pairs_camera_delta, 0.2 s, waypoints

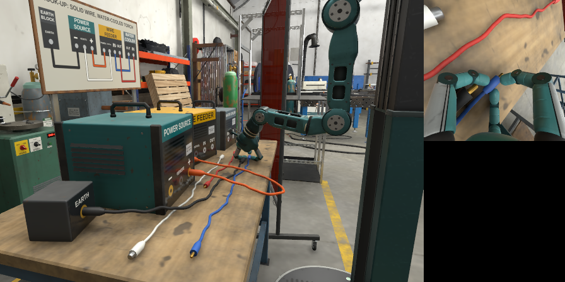R 169 73 1214, 16 64 75, 93 -34 9, 22, tips 0 -19 137, 17 10 137, -17 10 136. Base. Camera 344, -1 -98 -22

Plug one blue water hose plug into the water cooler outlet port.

position x=+1 y=+5 z=+1 rotation rx=+0.2 ry=+0.2 rz=-0.2 grip=-7 thumb thumb_x=+0 thumb_y=+4 thumb_z=+0 index index_x=-5 index_y=-3 index_z=+0 middle middle_x=+3 middle_y=-2 middle_z=+1 | base forward=+0 left=+0 turn_left=+0.0
